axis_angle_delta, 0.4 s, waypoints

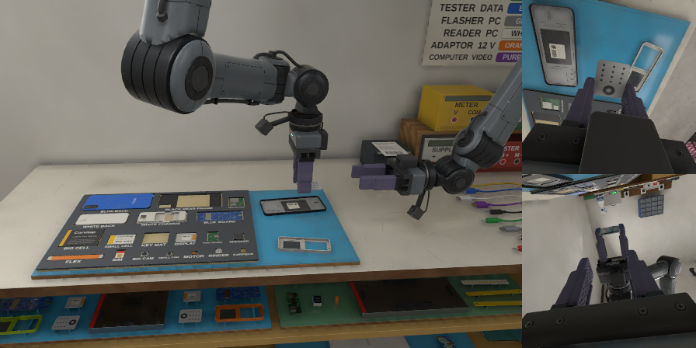R 125 -101 134, 37 93 0, -93 37 -1, 47. L 170 22 127, 0 -1 -100, -93 37 0, 40. Base. Camera -499 472 499, 81 -42 -40, -46 -89 1

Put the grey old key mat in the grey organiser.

right position: 0.0 0.0 0.0; rotation: 0.59 -0.80 -0.09 0.1
left position: 4.9 15.3 -4.1; gripper: 3.8
